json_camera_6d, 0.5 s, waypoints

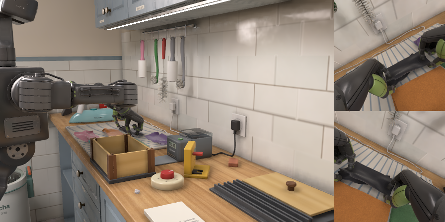R -164 108 1594, -11 92 37, 90 -6 43, 6, tips 15 31 124, 16 62 125, 6 43 74, -10 41 65, -21 39 59. L -234 71 1710, 10 99 -5, -90 7 -42, 14, tips 15 -26 124, 15 -67 125, 7 -43 74, -10 -40 66, -21 -39 60. Base. Camera 406, -1 -99 -17
{"right": {"position": [-0.164, 0.108, 1.594], "rotation": [-0.416, -0.385, 0.824, 0.902, -0.063, 0.426], "gripper": 0.006, "thumb": [0.015, 0.031, 0.124], "index": [0.016, 0.062, 0.125], "middle": [0.006, 0.043, 0.074], "ring": [-0.010, 0.041, 0.065], "little": [-0.021, 0.039, 0.059]}, "left": {"position": [-0.234, 0.071, 1.710], "rotation": [0.418, -0.086, -0.904, -0.903, 0.070, -0.424], "gripper": 0.014, "thumb": [0.015, -0.026, 0.124], "index": [0.015, -0.067, 0.125], "middle": [0.007, -0.043, 0.074], "ring": [-0.010, -0.040, 0.066], "little": [-0.021, -0.039, 0.060]}, "base": [0.000, 0.000, 0.000]}

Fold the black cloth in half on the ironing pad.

{"right": {"position": [-0.158, 0.108, 1.597], "rotation": [-0.416, -0.384, 0.824, 0.902, -0.059, 0.428], "gripper": 0.000, "thumb": [0.015, 0.037, 0.124], "index": [0.016, 0.054, 0.125], "middle": [0.006, 0.044, 0.075], "ring": [-0.010, 0.040, 0.066], "little": [-0.021, 0.040, 0.059]}, "left": {"position": [-0.234, 0.071, 1.710], "rotation": [0.418, -0.086, -0.904, -0.903, 0.070, -0.424], "gripper": 0.014, "thumb": [0.015, -0.026, 0.124], "index": [0.015, -0.067, 0.126], "middle": [0.007, -0.043, 0.073], "ring": [-0.010, -0.040, 0.067], "little": [-0.021, -0.040, 0.060]}, "base": [0.000, 0.000, 0.000]}
